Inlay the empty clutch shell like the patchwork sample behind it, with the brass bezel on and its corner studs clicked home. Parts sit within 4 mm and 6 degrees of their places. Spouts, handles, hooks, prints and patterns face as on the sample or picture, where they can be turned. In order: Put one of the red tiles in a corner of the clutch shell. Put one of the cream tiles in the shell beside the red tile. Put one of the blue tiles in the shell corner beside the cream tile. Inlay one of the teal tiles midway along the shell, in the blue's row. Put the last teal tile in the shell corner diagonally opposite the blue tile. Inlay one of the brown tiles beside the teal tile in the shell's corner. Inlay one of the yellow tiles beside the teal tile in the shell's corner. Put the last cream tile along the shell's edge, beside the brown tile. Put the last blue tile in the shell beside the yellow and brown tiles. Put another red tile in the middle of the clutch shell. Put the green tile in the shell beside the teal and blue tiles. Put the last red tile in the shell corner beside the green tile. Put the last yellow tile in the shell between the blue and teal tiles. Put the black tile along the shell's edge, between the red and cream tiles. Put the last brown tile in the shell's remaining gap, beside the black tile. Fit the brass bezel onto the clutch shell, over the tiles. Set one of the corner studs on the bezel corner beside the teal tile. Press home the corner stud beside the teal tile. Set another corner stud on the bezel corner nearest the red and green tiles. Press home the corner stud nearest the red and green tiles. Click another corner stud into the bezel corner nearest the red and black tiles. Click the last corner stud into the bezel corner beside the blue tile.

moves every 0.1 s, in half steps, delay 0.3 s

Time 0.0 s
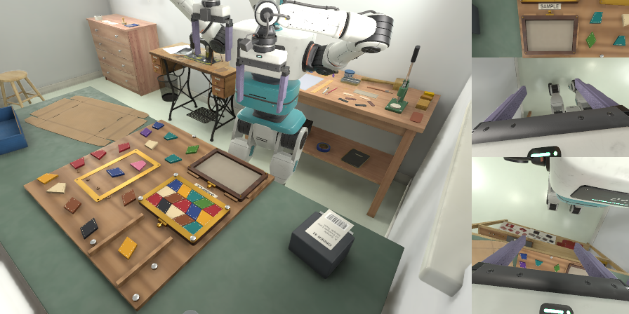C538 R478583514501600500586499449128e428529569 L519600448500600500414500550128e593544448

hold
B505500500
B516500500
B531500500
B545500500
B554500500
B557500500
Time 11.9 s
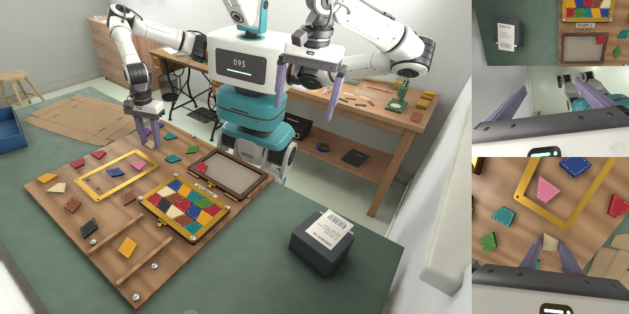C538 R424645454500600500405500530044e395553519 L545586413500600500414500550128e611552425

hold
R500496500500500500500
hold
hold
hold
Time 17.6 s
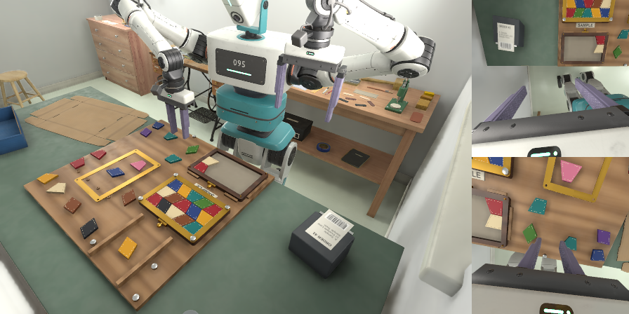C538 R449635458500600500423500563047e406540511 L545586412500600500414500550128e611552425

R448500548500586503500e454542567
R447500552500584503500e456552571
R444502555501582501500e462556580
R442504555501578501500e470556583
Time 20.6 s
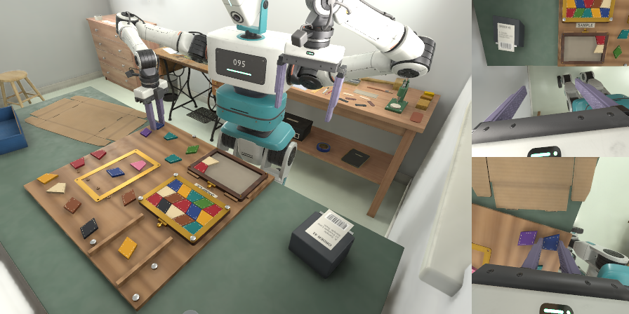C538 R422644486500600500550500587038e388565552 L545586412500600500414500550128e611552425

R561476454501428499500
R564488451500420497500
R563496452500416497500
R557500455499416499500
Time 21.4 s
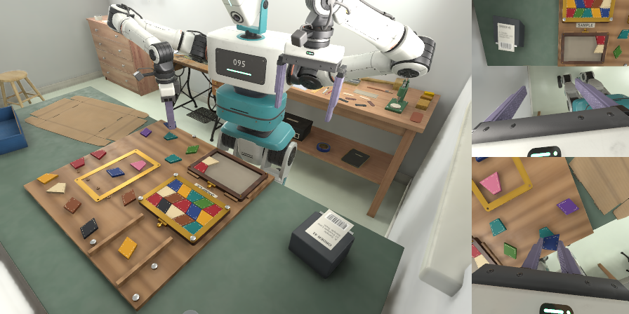C538 R442634471500600501466499594038e393554525 L545586412500600500414500550128e611552425

R550500460500416497500
R550500460499416499500
R552500461499414499500
R553500459500414500500
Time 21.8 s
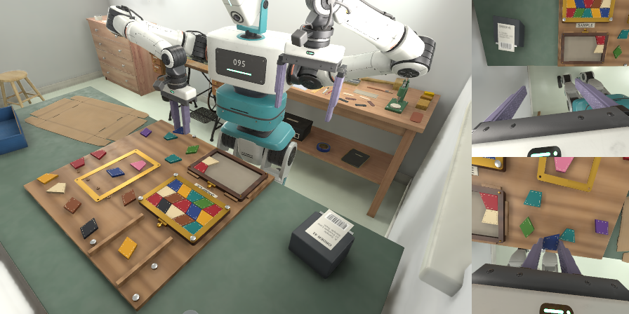C538 R454634461500600501412500548038e400554507 L545586412500600500414500550128e611552425

R556500457500416500500
R559502454499416499500e547510443
R564502451499418499500
R564504451499424499500
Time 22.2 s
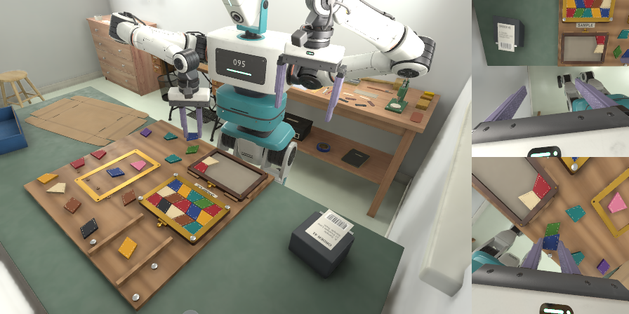C538 R464634453500600501400500494038e405556497 L545586412500600500414500550128e611552425

R560510455499436499500
R550516462499452499500
R531522477499474499500
R513522490
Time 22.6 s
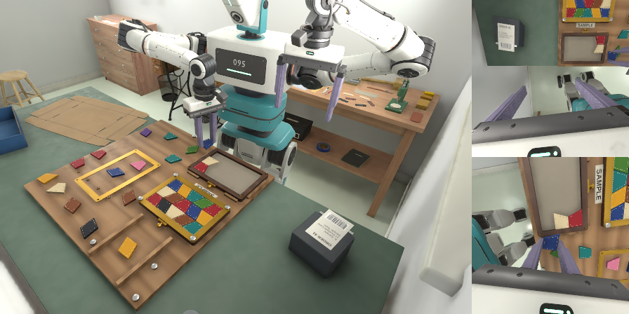C538 R479635441500600501426500433038e419560481 L545586412500600500414500550128e611552425

R503514497
R501504499500500500500
R500500500
hold
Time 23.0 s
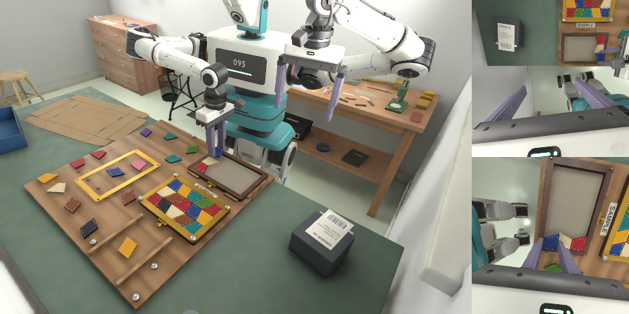C538 R485639436500600500438500422038e423563478 L545586412500600500414500550128e611552425

hold
hold
hold
R499504501
R499506501
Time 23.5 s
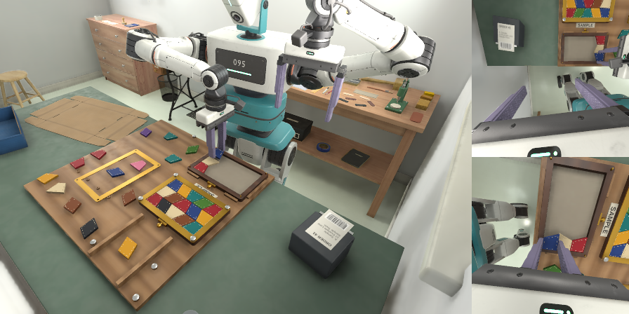C538 R485640436500600500438500422038e423563478 L545586412500600500414500550128e611552425

R499508501
R500508500500502500500
R500506500
R499502501500500500510
R499500501500500500509
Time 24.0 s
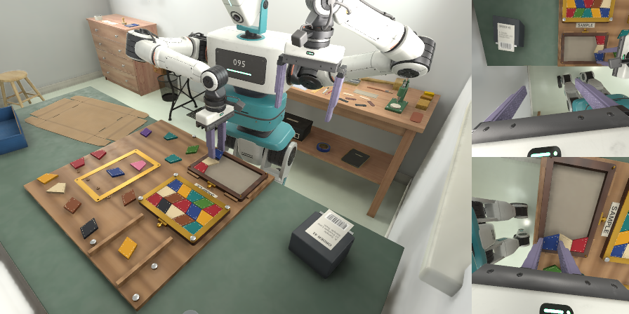C538 R485641437500600500438500422038e423564478 L545586412500600500414500550128e611552425

hold
hold
hold
hold
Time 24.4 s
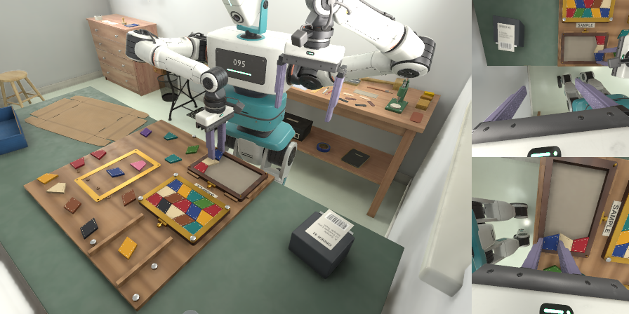C538 R484641437500600500437500422038e422564478 L545586412500600500414500550128e611552425

hold
hold
R490482504
R475466515
R443468536500502500500
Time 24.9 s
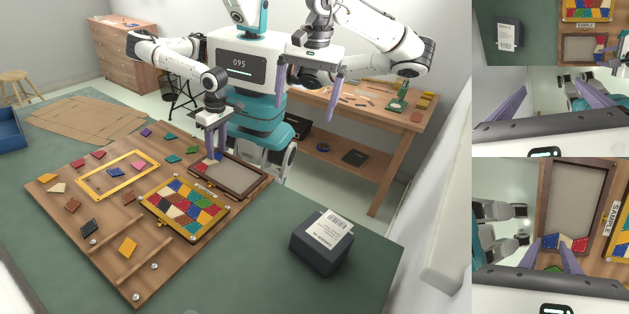C538 R484641437500600500437500422047e422564478 L545586412500600500414500550128e611552425

R410482555
R392492566500504500500
R389498568500506500500e415500599
R389500568501506501500e423506606
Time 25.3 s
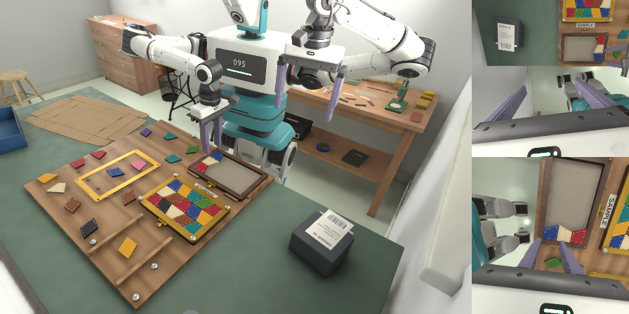C538 R478636441500600500437500422047e417562483 L545586412500600500414500550128e611552425

R392502568503506500500e433514610
R402508561e448516603
R420514548501502501500
R451520531
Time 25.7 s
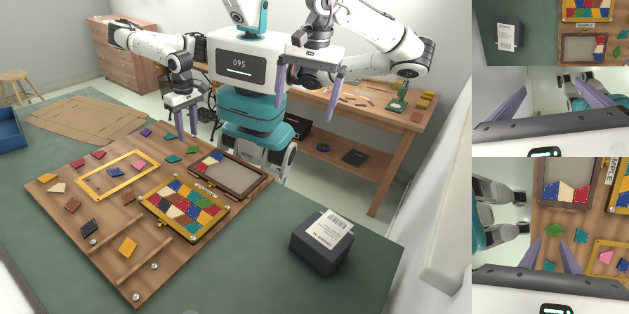C538 R455635455500600499434499425047e398562504 L545586412500600500414500550128e611552425

R478524515
R493516504
hold
hold
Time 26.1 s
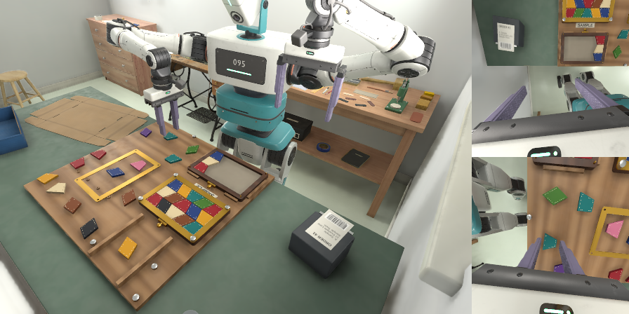C538 R439638466501600499433500426047e389566523 L544586412500600500414500550128e611552425

hold
hold
R500510500500502500497
R500520500
R500522500
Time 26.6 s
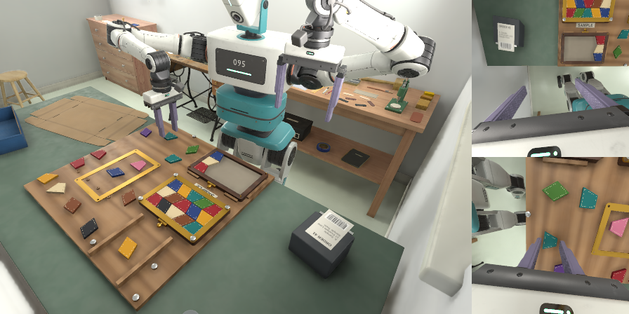C538 R438640467500600500433500426047e389567524 L545586412500600500414500550128e611552425

R501516499
R500510500
hold
R500500500
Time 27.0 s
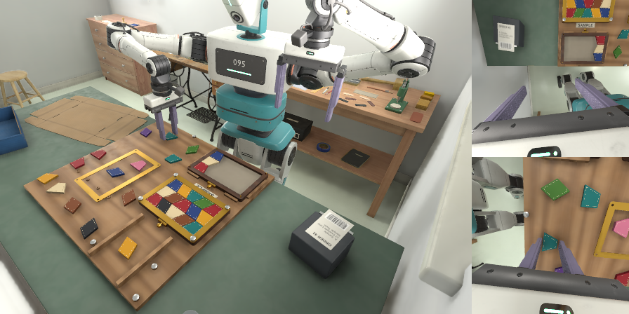C538 R438644467500600500432500427044e389569523 L545586412500600500414500550128e611552425

R500500500500500500492
hold
R500500500
hold
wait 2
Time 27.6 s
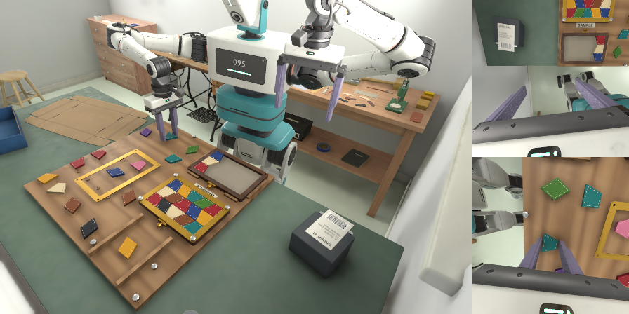C538 R438644467500600500432500427044e389569523 L545586412500600500414500550128e611552425

R504478499
R514458491500500500497
R542454471500498500500
R573460451
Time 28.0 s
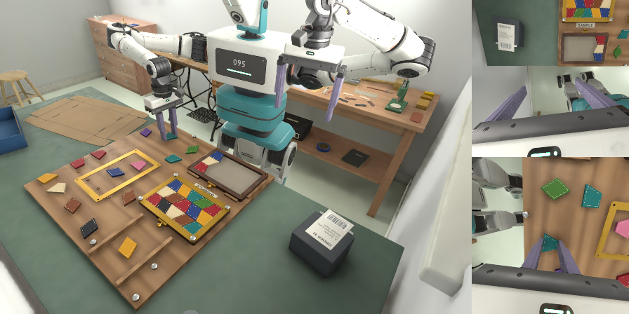C538 R438644467500600500432500427038e389569523 L545586412500600500414500550128e611552425

R594476438501496501500e555470394
R602492432500496500500e567474393
R604500433499496499500
R604500433
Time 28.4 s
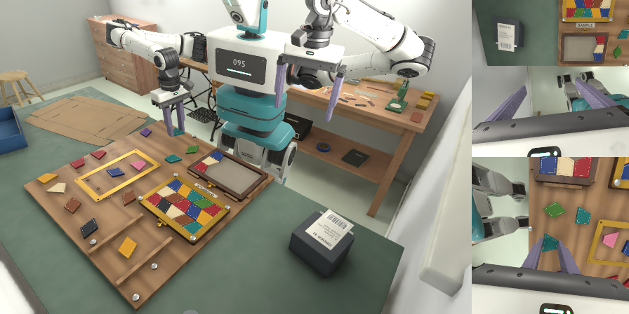C538 R452634457500600501433500426038e397563507 L545586412500600500414500550128e611552425

R603500430499496499500
R603502430499496499500
R603502430497496497500
R599504432496496499500
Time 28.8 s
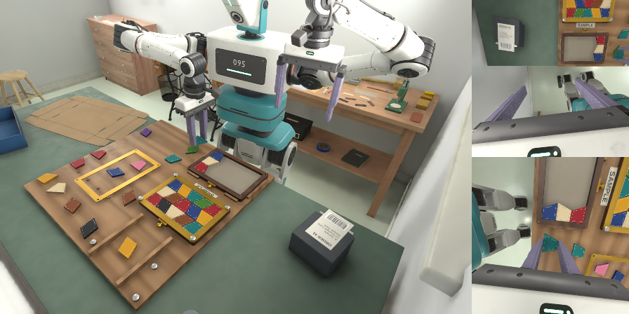C538 R474634442499600501435501424038e414561485 L545586412500600500414500550128e611552425

R587510442497496500500
R568518452
R540524470
R514524486
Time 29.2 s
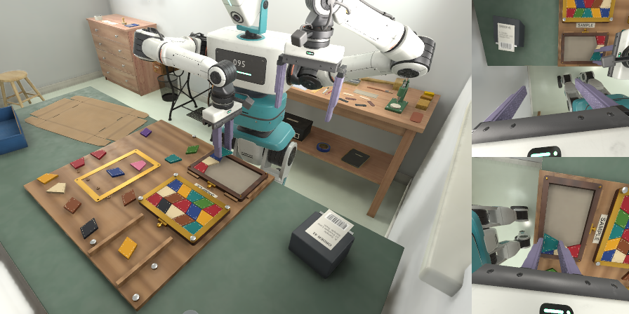C538 R493635429500600501437500422038e430562474 L545586412500600500414500550128e611552425

R501516496
hold
hold
hold
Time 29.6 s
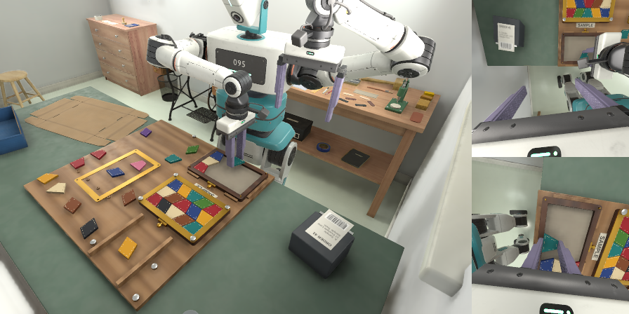C538 R501639424500600500438500422038e441565469 L545586412500600500414500550128e611552425

hold
R500502500
R500504500
R500508500
R500508500
hold
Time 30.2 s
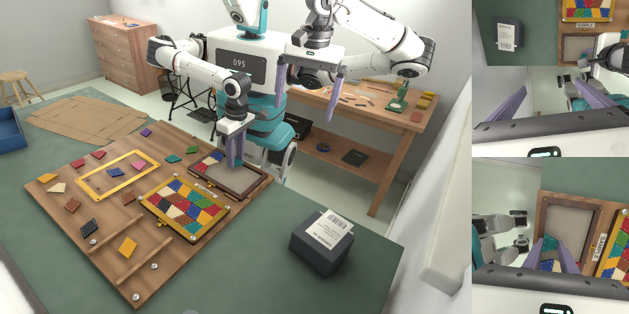C538 R501640424500600500438500422038e441566469 L545586412500600500414500550128e611552425

R501502501500500500510
R501502501500500500509
hold
hold
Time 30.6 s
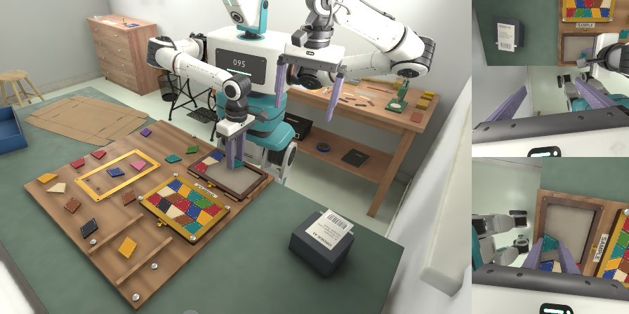C538 R501641424500600500438500422038e441567468 L545586412500600500414500550128e611552425

hold
hold
R496480501
R486462509
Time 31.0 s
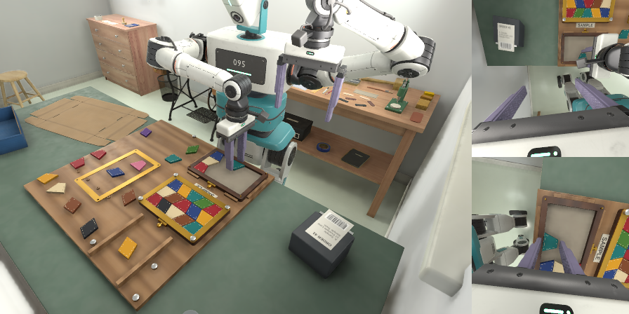C538 R501641424500600500438500422047e441567468 L545586412500600500414500550128e611552425

R457460528500504500500e455468523
R426470545500508500500
R405482555500512500500
R399494561501514499500
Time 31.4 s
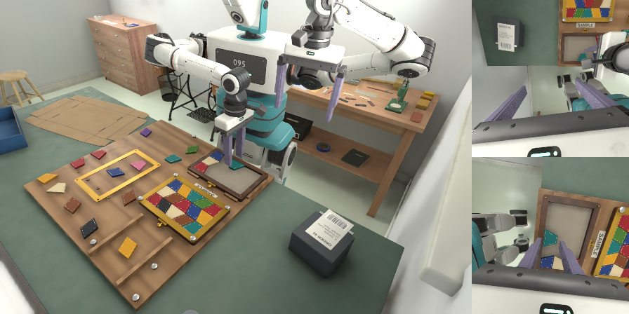C538 R497635427500600500437500422047e436563471 L545586412500600500414500550128e611552425

R398500563503516500500
R398500563501516501500
R398500563501516501500
R398502563501514501500e425500589
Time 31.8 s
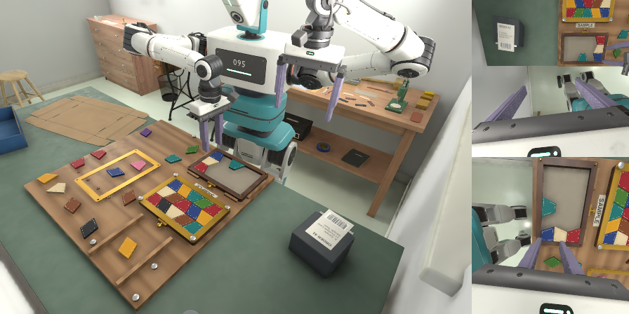C538 R476633440501600499429500429047e415560484 L545586412500600500414500550128e611552425

R399502561501514501500
R403500560503512500500
R415500554503510500500
R430500544501508501500
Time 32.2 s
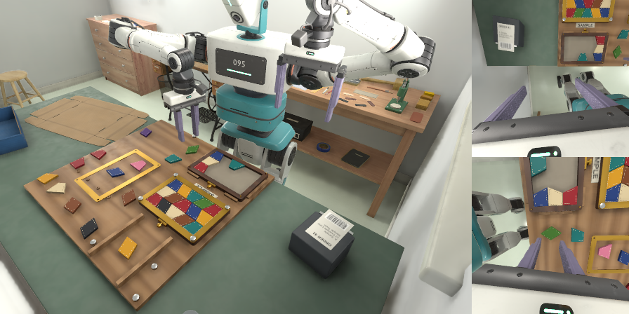C538 R454633453500600499422500437047e399560504 L545586412500600500414500550128e611552425

R452500529
R472500517
R486500509
hold
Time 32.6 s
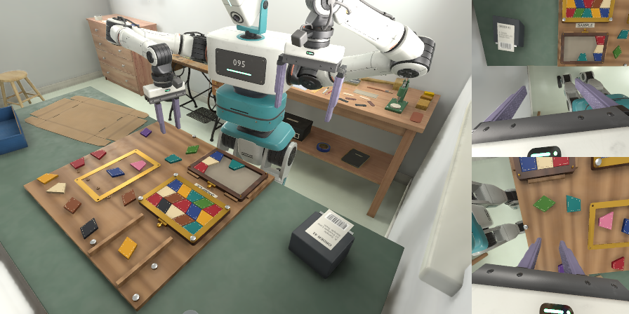C538 R440633463501600499419500442047e391563519 L544586412500600500414500550128e611552425

hold
hold
B502500495
B509500481
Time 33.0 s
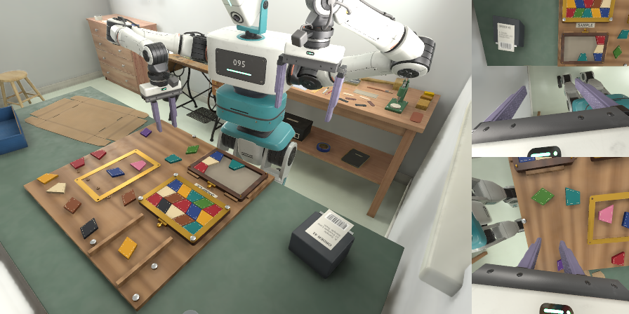C538 R438633465500600500419500442047e390564523 L545586412500600500414500550128e611552425

B519499463
R496502499 L494502497 B526499450
B528499446
B524499452
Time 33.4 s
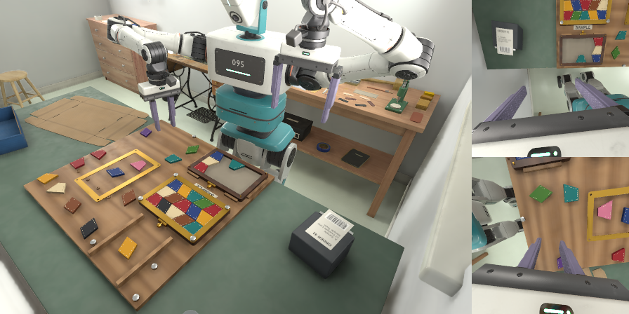C538 R435633466500600500417500445047e389564524 L540586410500600500416500553128e608552421

R501500501 L501498501 B517499466
hold
R503500500 L504498501 B501500506
L507500501 B499500524
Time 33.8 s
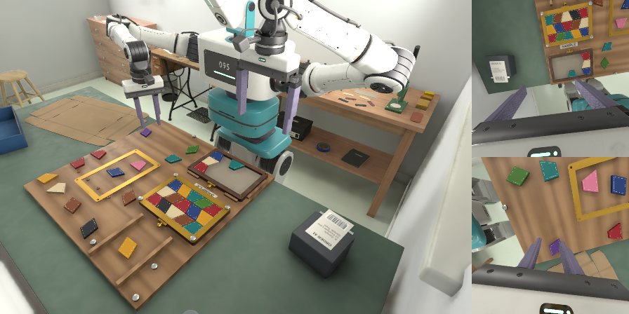C538 R419633470500600500409500459047e384564537 L514586398500600500425500566128e582552397

R503498497 B499500539
L501502499 B499500551
B500500561
B500500568
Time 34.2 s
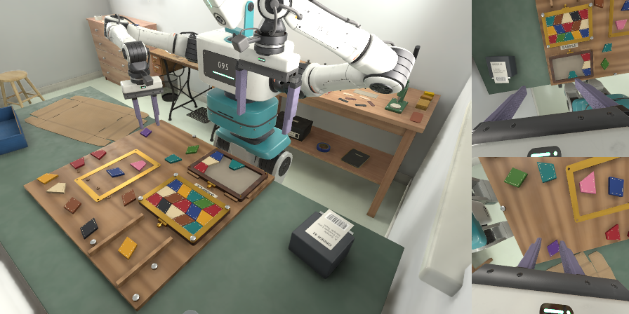C538 R421633467500600500411500455047e384564533 L519586399500600500422500563128e584552399

B500500570
B500500569
R500500500500498500500 B501500564
B501500555
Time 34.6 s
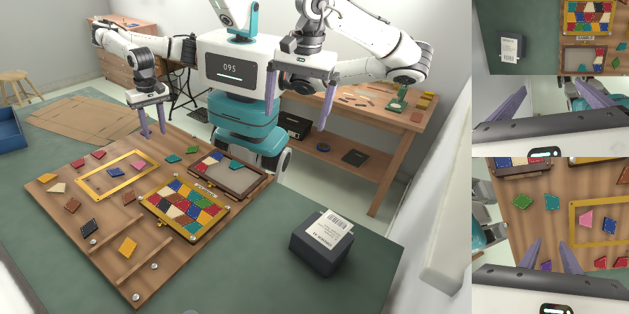C538 R431633450500600500421500439047e382564510 L540586402500600500412500547128e603552414

R500500500500500500500 B500500543
B500500529
R499500501 B500500514
L497498497
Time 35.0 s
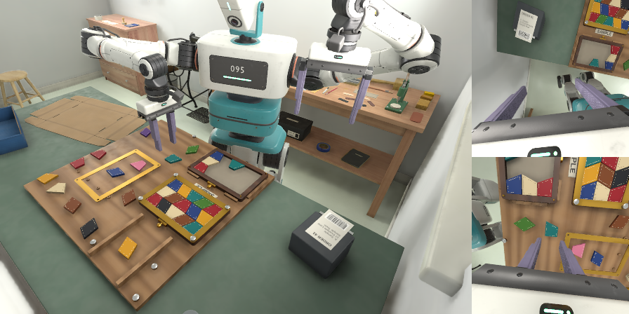C538 R444633436500600500434500425047e384564484 L559586408500600500405500530128e620552433

hold
L499500501
hold
hold
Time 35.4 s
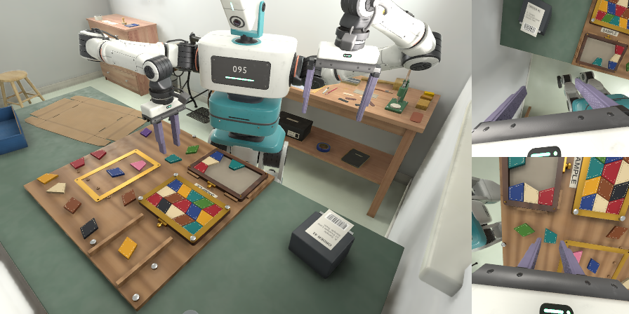C538 R446633433500600500437500423047e386564477 L563586410500600500404500527128e624552439

hold
R501516499
R501532499
R501534499
R501524499
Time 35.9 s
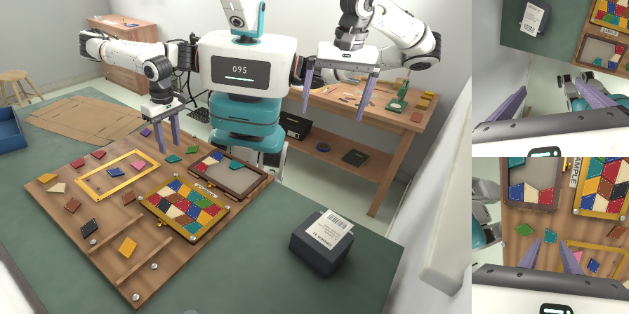C538 R446633433500600500436500423047e386565477 L563586410500600500404500527128e624552439

R500512500
hold
hold
hold
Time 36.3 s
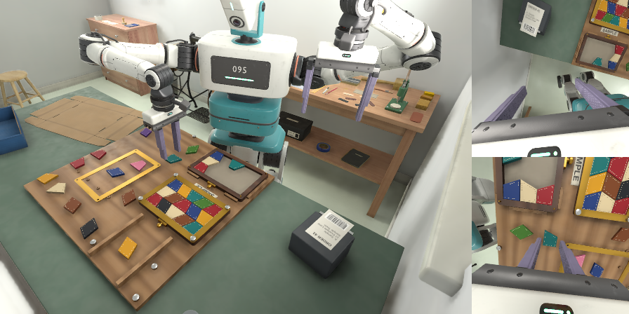C538 R447640433500600500436500423047e386567476 L563586410500600500404500527128e624552439

hold
R500510500500500500497
R503520500
R503522500
R500518500
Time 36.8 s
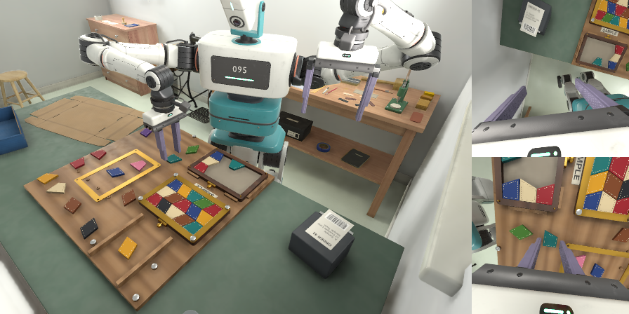C538 R447641433500600500437500423047e386568476 L563586410500600500404500527128e624552439

hold
R500504500
hold
R500500500500500500492
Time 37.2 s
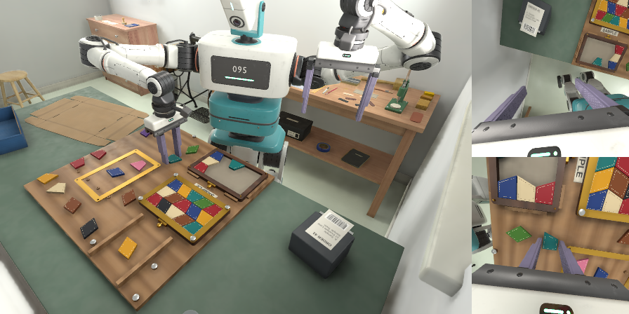C538 R447644433500600500437500423044e385569475 L563586410500600500404500527128e624552439

hold
hold
hold
hold
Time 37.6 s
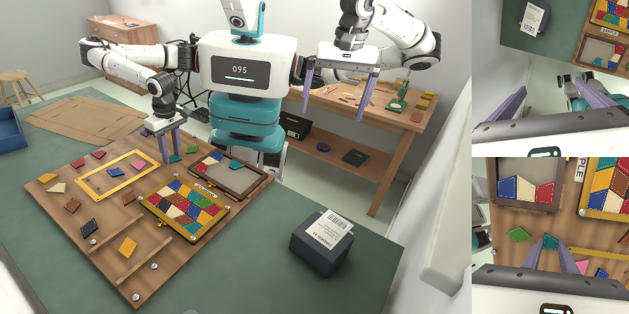C538 R447645433500600500437500423038e386569475 L563586410500600500404500527128e624552439

R500500500500500500497
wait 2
R503480497500496500500
R510460493500486500500
R529456481500460500500
R549464472500436500500e537478456
R557476466500422500500e546484447
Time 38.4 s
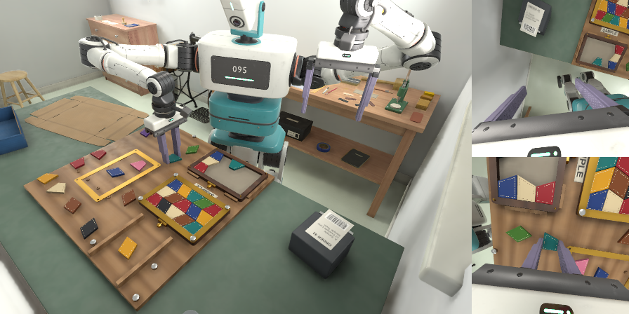C538 R447643433500600500437500422038e386569475 L563586410500600500404500527128e624552439

R557486464500416500500e546496447
R555496467501412499500e546502450
R553500468500412497500
R549500469499414499500
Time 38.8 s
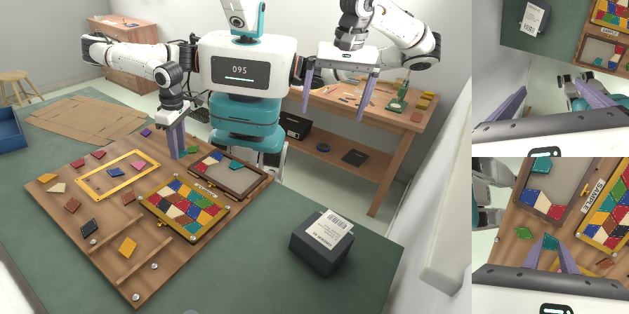C538 R456635427500600500475500403038e393565467 L563586410500600500404500527128e624552439

R548500471499414499500
R546500472499412499500
R546502472500412500500
R545500471500412500500
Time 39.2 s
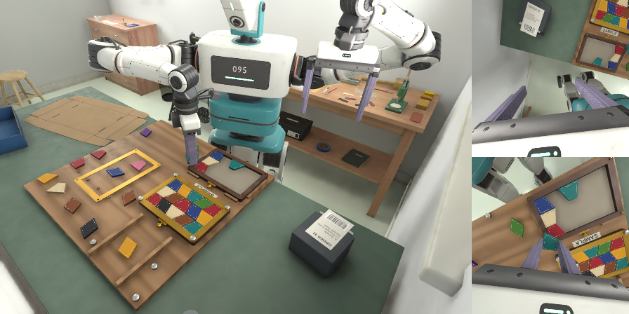C538 R468634419500600500547500412038e404567455 L563586410500600500404500527128e624552439

R545500471500414500500
R548500471499414499500e546502475
R549500472499412499500
R549500469499412499500
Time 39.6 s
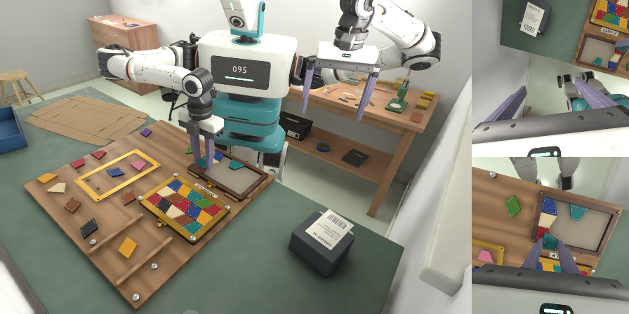C538 R478634413500600501591500459038e414569447 L563586410500600500404500527128e624552439

R552500467500412500500
R556502465500414500500
R560504464499416499500
R557510466499428499500
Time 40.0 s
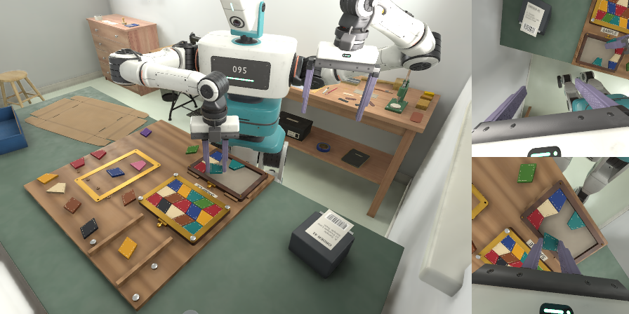C538 R489634406500600501597500523038e425571442 L563586410500600500404500527128e624552439

R550516471499444499500
R532522478497468500500
R515522490
R504514499
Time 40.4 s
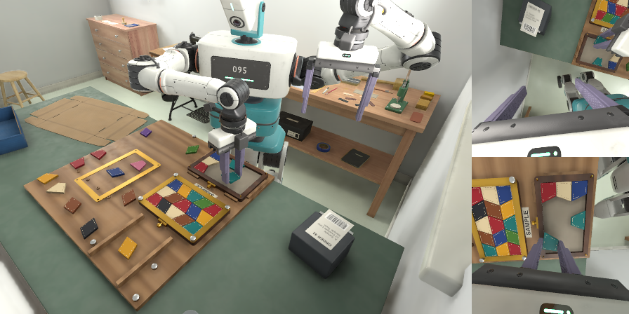C538 R500635399500600501573499569038e437573438 L563586410500600500404500527128e624552439

hold
hold
hold
hold
